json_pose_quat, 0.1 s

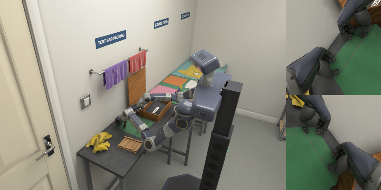R 626 -77 816, 5 3 -100, 90 43 6, 29, tips 15 25 124, 21 69 125, 4 68 125, -13 69 122, -27 71 109. L 630 64 816, 5 -2 -100, -90 43 -6, 28, tips 16 -25 125, 21 -68 125, 4 -68 125, -13 -69 122, -27 -70 109. Base. Camera -173 1129 1831, 44 -76 -48, -86 -50 1
{"right": {"position": [0.626, -0.077, 0.816], "rotation": [0.015, 0.535, 0.844, 0.027], "gripper": 0.029, "thumb": [0.015, 0.025, 0.124], "index": [0.021, 0.069, 0.125], "middle": [0.004, 0.068, 0.125], "ring": [-0.013, 0.069, 0.122], "little": [-0.027, 0.071, 0.109]}, "left": {"position": [0.630, 0.064, 0.816], "rotation": [0.017, -0.534, 0.845, -0.023], "gripper": 0.028, "thumb": [0.016, -0.025, 0.125], "index": [0.021, -0.068, 0.125], "middle": [0.004, -0.068, 0.125], "ring": [-0.013, -0.069, 0.122], "little": [-0.027, -0.070, 0.109]}, "base": [0.000, 0.000, 0.000]}

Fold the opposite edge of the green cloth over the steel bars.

{"right": {"position": [0.624, -0.078, 0.814], "rotation": [0.009, 0.535, 0.844, 0.018], "gripper": 0.039, "thumb": [0.014, 0.015, 0.125], "index": [0.021, 0.071, 0.125], "middle": [0.004, 0.070, 0.125], "ring": [-0.013, 0.071, 0.122], "little": [-0.027, 0.073, 0.109]}, "left": {"position": [0.630, 0.064, 0.817], "rotation": [0.012, -0.534, 0.845, -0.014], "gripper": 0.031, "thumb": [0.015, -0.023, 0.124], "index": [0.021, -0.070, 0.125], "middle": [0.004, -0.070, 0.125], "ring": [-0.013, -0.071, 0.122], "little": [-0.027, -0.072, 0.109]}}
